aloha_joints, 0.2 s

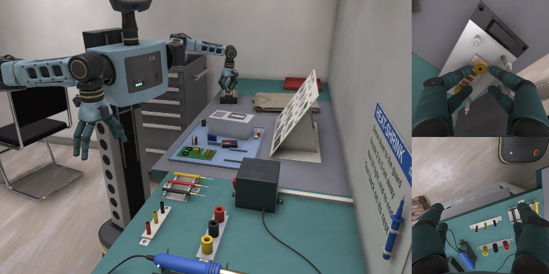R joints 13 100 -1 111 -76 97 111, 378 -424 219, 0 0 -100, 0 100 0, 112, tips 19 -66 131, 19 66 131, -19 66 131, -19 -66 131. L joints 85 135 -98 95 85 -82 27, 78 676 74, -12 6 -99, -41 -91 0, 26, tips 19 21 131, 19 -21 131, -19 -21 131, -19 21 131. Torso joints 655. Base. Camera 1098 -873 602, -55 72 -42, 80 60 -2
[1.492, 2.359, -1.715, 1.666, 1.484, -1.427, 0.470, 0.24, 0.019, 0.021, 0.131, 0.019, -0.021, 0.131, -0.019, -0.021, 0.131, -0.019, 0.021, 0.131, 0.222, 1.748, -0.022, 1.941, -1.333, 1.695, 1.935, 1.00, 0.019, -0.066, 0.131, 0.019, 0.066, 0.131, -0.019, 0.066, 0.131, -0.019, -0.066, 0.131, 0.655, 0.000, 0.000, 0.000]

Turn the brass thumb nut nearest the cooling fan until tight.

[1.501, 2.339, -1.720, 1.637, 1.531, -1.482, 0.993, 0.18, 0.019, 0.016, 0.131, 0.019, -0.017, 0.131, -0.019, -0.017, 0.131, -0.019, 0.016, 0.131, 0.220, 1.749, -0.018, 1.941, -1.331, 1.696, 1.934, 1.00, 0.019, -0.066, 0.131, 0.019, 0.066, 0.131, -0.019, 0.066, 0.131, -0.019, -0.066, 0.131, 0.654, 0.000, 0.000, 0.000]
